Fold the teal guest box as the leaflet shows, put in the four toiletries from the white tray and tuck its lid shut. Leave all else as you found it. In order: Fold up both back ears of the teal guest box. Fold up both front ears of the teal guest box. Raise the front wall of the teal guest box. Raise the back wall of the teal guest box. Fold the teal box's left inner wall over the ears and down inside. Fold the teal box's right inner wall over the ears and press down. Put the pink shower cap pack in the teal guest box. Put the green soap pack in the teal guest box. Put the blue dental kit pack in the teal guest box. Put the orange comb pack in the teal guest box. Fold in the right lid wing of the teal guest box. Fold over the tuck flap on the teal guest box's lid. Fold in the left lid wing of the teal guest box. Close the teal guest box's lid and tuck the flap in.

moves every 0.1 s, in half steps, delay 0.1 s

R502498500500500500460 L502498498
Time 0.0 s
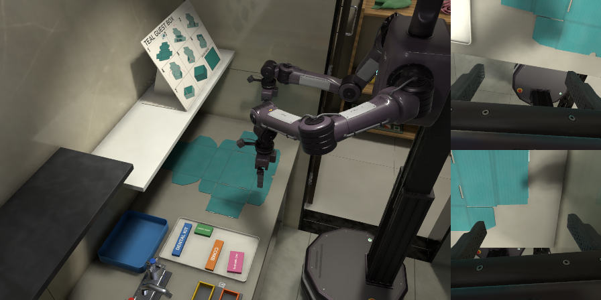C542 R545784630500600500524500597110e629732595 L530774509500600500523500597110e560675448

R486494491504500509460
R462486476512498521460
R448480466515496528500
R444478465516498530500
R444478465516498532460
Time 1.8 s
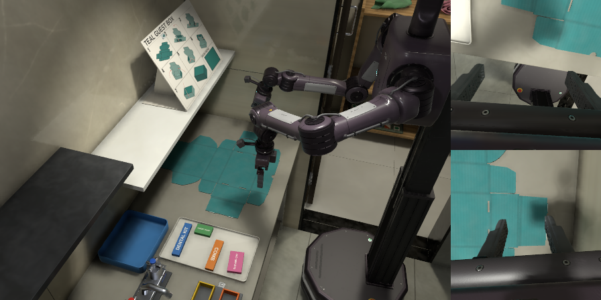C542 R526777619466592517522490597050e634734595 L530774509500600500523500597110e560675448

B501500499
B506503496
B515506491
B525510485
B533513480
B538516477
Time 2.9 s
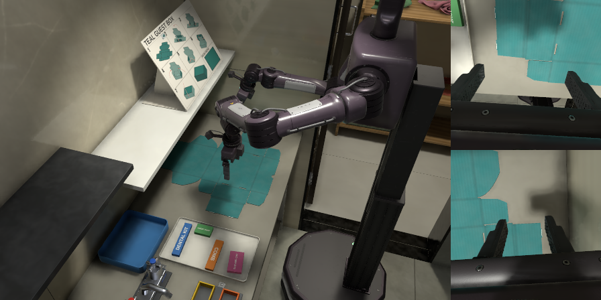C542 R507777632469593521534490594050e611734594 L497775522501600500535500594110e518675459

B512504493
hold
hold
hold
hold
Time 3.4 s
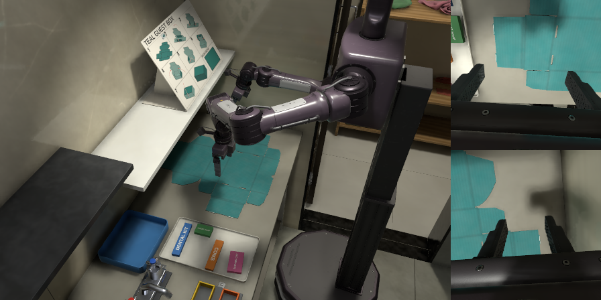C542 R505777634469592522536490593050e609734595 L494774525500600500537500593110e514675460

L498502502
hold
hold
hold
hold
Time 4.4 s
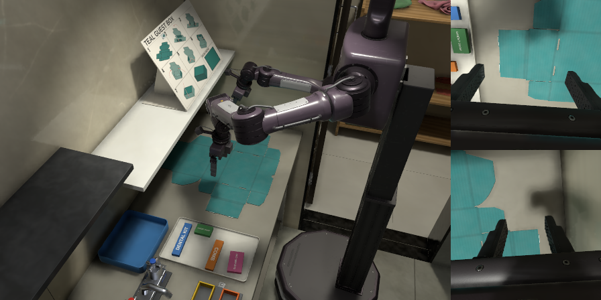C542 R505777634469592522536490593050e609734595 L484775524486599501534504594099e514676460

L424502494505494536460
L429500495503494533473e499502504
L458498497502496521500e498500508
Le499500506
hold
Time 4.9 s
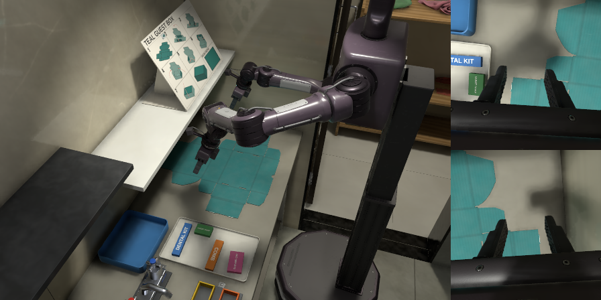C542 R505777634469592522536490593050e609734595 L466776523462592502528510595050e515676459

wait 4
L504498499
hold
hold
hold
R502502500 L504502501
R502512500e493512503 L504512501e499516506
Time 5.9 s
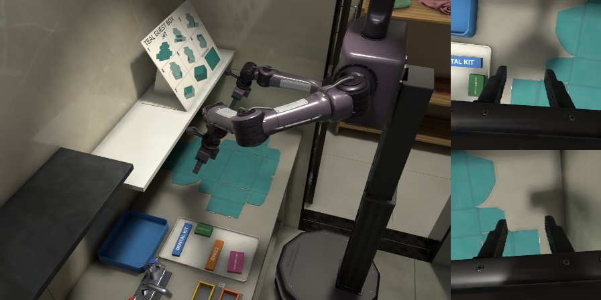C542 R505777634469592522536490593050e609734595 L467776523462592502528510595050e515676459

R502526498e494528501 L502526498e499530504
R502540498e494538501 L502540498e499542506
R502548498e494540501 L502548500e500548508
R502548500e494540501 L502548500e500548508
R502544500e494538501 L502542500e499544506
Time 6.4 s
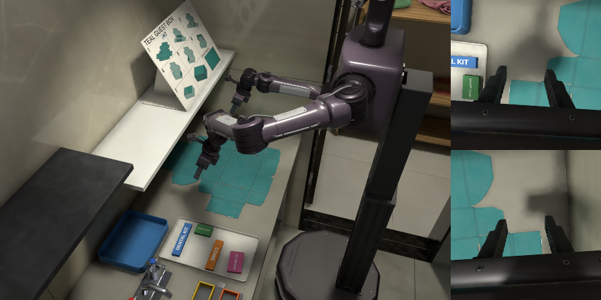C542 R505787634469593522536490593050e609744594 L467787523462592502528510595050e515687459

R502538500e493538503 L502538500e499542504
R502538500e493538503 L502538500e499542504
R502536500e493538503 L502536498e499540504
R502536498e494538501 L504536499e499540504
R502536498e494538501 L502536500e499540504
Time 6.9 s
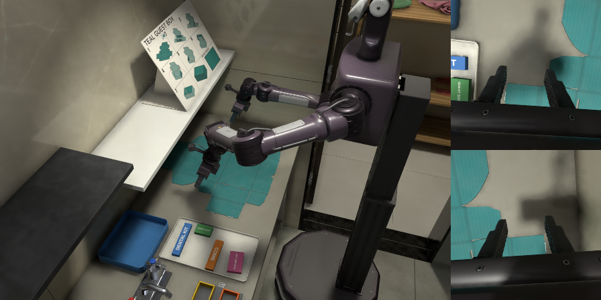C542 R505799634469592522536490593050e609755595 L467798523462592502528510595050e515698459

R502534498e494538501 L502534500e499540504
R502526500e493538503 L502526500e500536502
R502512500e493522503 L502512500
hold
hold
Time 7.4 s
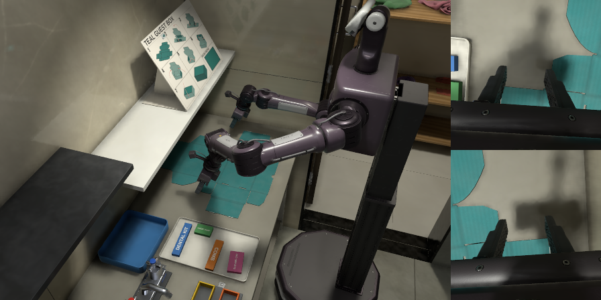C542 R504806634469592522536490593050e608763595 L467805523462592502528509595050e515705459

hold
hold
R502536500 L498536500
R500568502 L496570501
R498572502 L496574501
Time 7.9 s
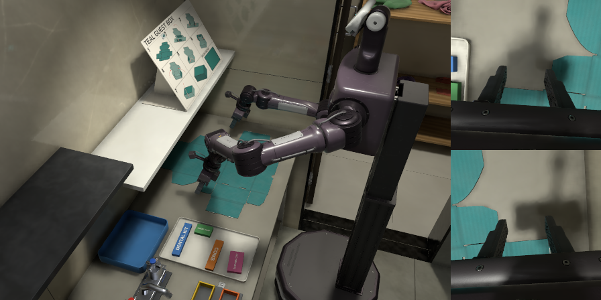C542 R505811634469593522536490593050e608763594 L467810523462592502528510595050e515709461

R496558501 L496560501
R498540502 L498542500e501518525
R502526500 L502526500e500510520
R504512499 L502512500e502510511
R504510499
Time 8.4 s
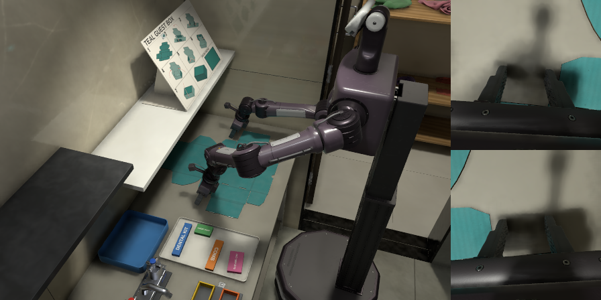C542 R503822635468592522536490593050e607763594 L465823523461592502528509596050e516714465

hold
R504510499500500498500
L504506501
R502506492 L506504510
R499504484 L510502519
R497504477 L513500525
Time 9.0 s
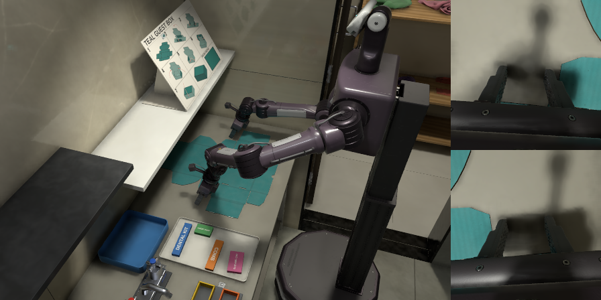C542 R503822634468592522536490593049e607763594 L465823524461592502528510596049e516714466

R497502477 L511500523
R498496481 L508494512
R499488487 L507486508
R498476489 L506474510
R501468488 L508468512
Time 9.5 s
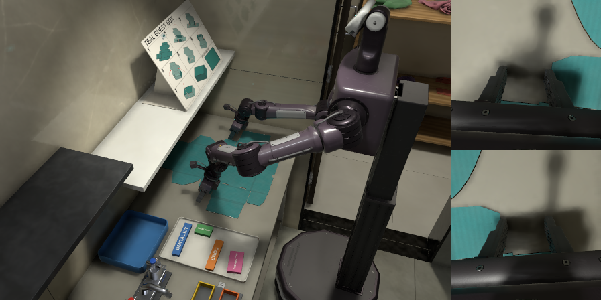C542 R502821631469592523536489593049e607763594 L466821526461592501528511595049e515714467

R500464482 L510462519
R495462476 L511458525
R489460465496498501500 L514456538504502499500e493478513
R484460452493498503500 L518460549507504497500
R479472438493496503500 L523470564509504498500
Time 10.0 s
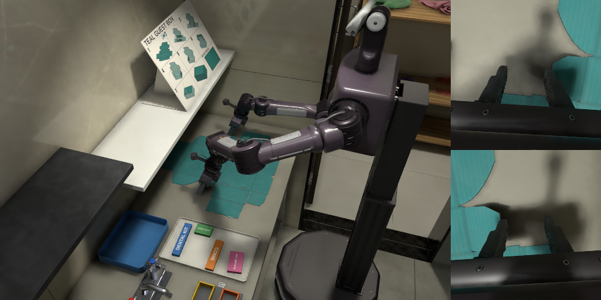C542 R501810626468592522536490593048e607763593 L468810531461592502528510595049e514708467

R476490429491496502500 L527486573509504496500
R476508431491496502500 L525506573509504496500
R479514436491496502500 L523514566509504498500
R484526439493496503500 L523526556506502499500
R487536448495498503500 L521536547504502499500e508520549
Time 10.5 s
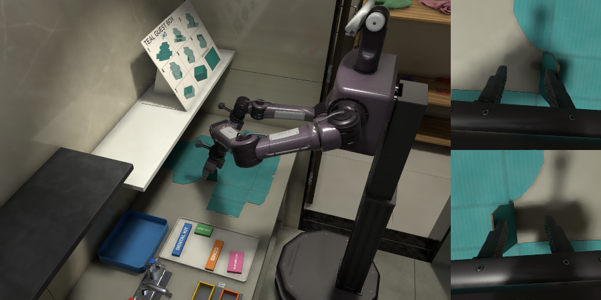C542 R494811609466593514533498594050e603763587 L474810549464593510532502595050e515713477

R490544463 L517544536
R493546474 L511546525
R497532487 L507532514
R500508498 L502508500
R507470514 L497470485
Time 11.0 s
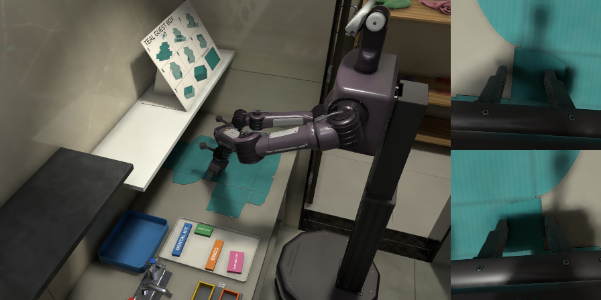C542 R492821601465593512532500595050e602762585 L476821557465593512532500595050e517718485

R514440532 L491440465
R521436554 L483434445
R531452566 L483450429e490462434
R555474559502502498500 L505474419498498502500
R577492543504502499500 L534494419496498501500
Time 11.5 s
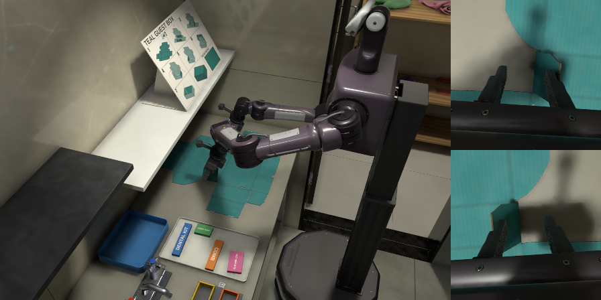C542 R497808614465593513533500595050e607764587 L473808543464593512532500595050e514709468

R590502528504502499500 L555504424496498501500
R595506514505502497500 L566506432495498503500
R596512502505502497500 L574510440496498501500e511498457
R593516495504502499500 L577514447496498501500
R591516493504502499500 L576514451496498501500
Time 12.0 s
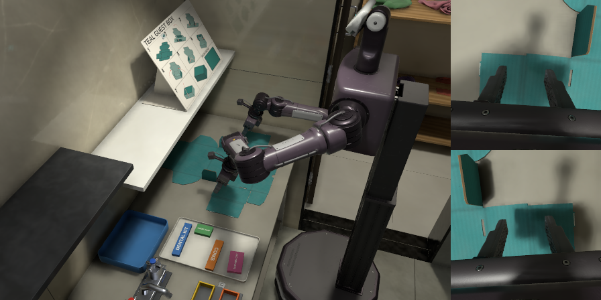C542 R522810618467593517534495594050e631767585 L490809524463593507530505595050e517708452

R591514493 L578516449496498501500
R592514491502502498500 L579514447496498501500e515506470
R593516493504502499500 L578514449e514502472
R585522494 L571520454496500501500
R573530493502500498500 L564530460
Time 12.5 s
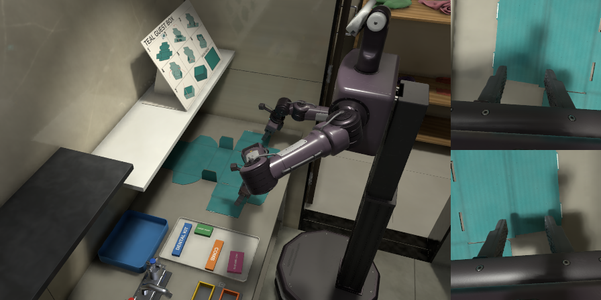C542 R548814617468592521535491593050e655763581 L511814510462592504529508595050e522711443

R548538496 L540538476
R523544497 L521544490
R506530493500502500500 L509530504
R499510487 L507510514
R496502483 L507500516500498500500
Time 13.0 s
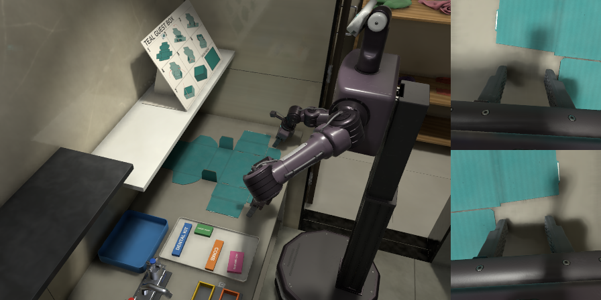C542 R556822615468592522536490593049e661760580 L519823506462592502529510595050e523715443

R496502483 L507498516e491506521
R497496487 L503492513
R498488491 L502484509
R498476491 L504476509
R499470487 L506470511
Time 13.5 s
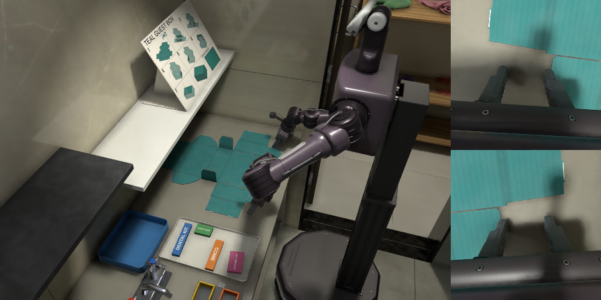C542 R556821613469592523537489592049e661760583 L519821508461592501528511595049e522715445

R496466481 L507462516
R493462474 L509458522
R489458465496498501500 L513458535504502499500
R483462453494496501500 L518460549507502497500e486500536
R479472438493496503500 L521470562509502498500e483504550
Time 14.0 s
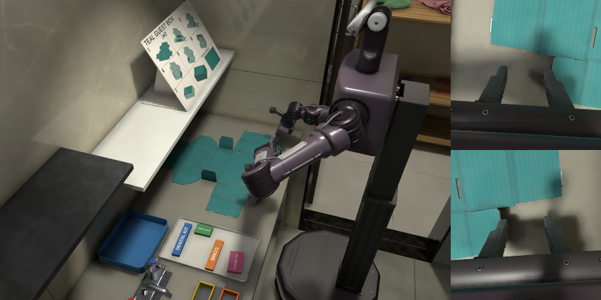C542 R553809607468592522536491593048e661759590 L522809514462592503529509595048e520715448

R476488429491496502500 L526484571509504496500
R475506433491496502500 L522502570507504497500
R477512436491496504500 L521514566509504498500
R482526441493498505500 L523528556e507540534
R485538448495498503500 L521538547504502499500e518552522
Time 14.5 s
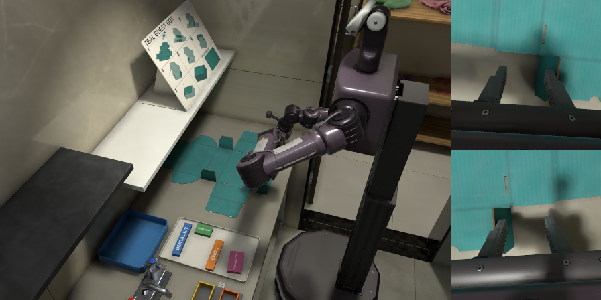C542 R547810591465593514533498594050e655761594 L527810531464593510532502595050e519722462

R490546461 L515544536e523550509
R493544474 L509544524502500500500e522542503
R497532485 L505530513e515526499
R501510496 L504508501e510514490
R507470514 L497470485e513510466
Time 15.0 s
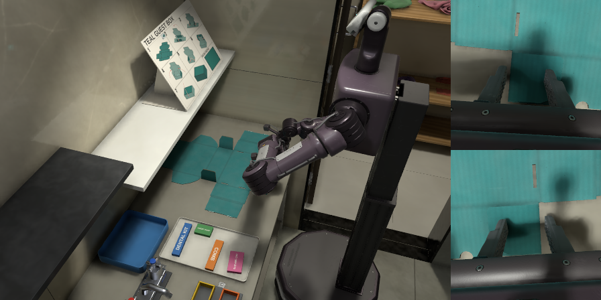C542 R545821583465593512532500595050e652762592 L529820539465593512532500595051e524732463

R512440531 L491440467e510498451
R520436551 L483438445e503474439
R523450562 L479452434e501460431
R518474541 L485472456
R507492514
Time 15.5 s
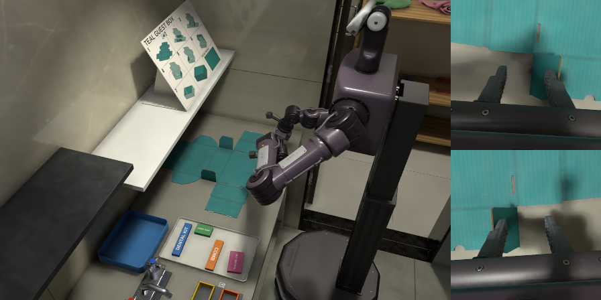C542 R549808595465593512533500595050e659761584 L526808527465593512532500595050e526726447

L500498500
hold
hold
hold
hold
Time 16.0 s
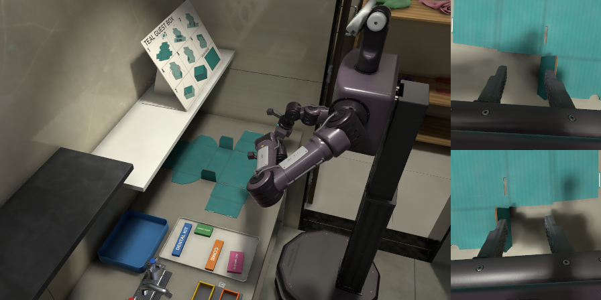C542 R549808596465593512532500595050e659761585 L525807526465593512532500595050e526726447

R496484511510490500540 L505478487498516500540
R488470526520478500540 L509460479494532499540
R482468529523472499540 L510462490494536499540
R475474521521472498540 L510474508494536499540
R468482514517470496540 L513484523494536499540
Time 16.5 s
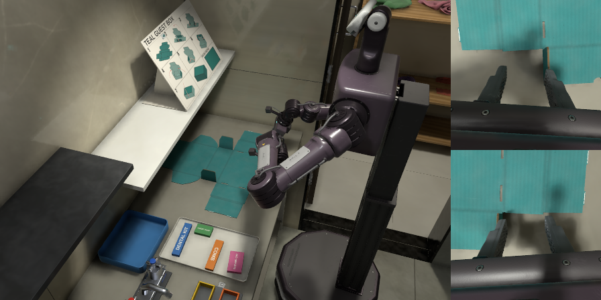C542 R545801601462590520514484598061e655760598 L527800524469594517556503583066e526721442

R463492509516468493531 L513492534494536499540
R458496503514468493500 L514496538492536498530
R459496501512468492500 L514498540492536498500e481500541
R458496503512468492500 L515498542495536497500e483496541
R458498503514468493500 L515498542495536497500
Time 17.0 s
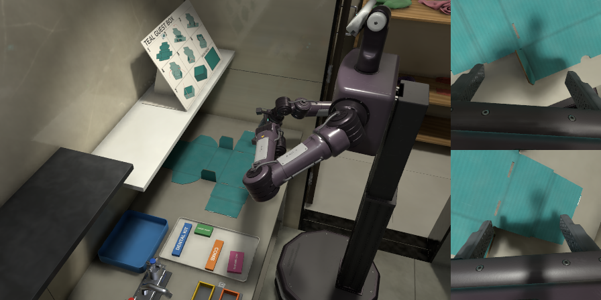C542 R535800602462590521485472595091e644763598 L530799534477595520579506561110e521721452

R459498501514468493500 L515500542494536499500
R459496501512468492500 L516502540494536499500
R456496503512468492500 L515506542494536499500
R456498503512468492500 L515512542494536499500
R458498503512470492500 L515520544494534499500
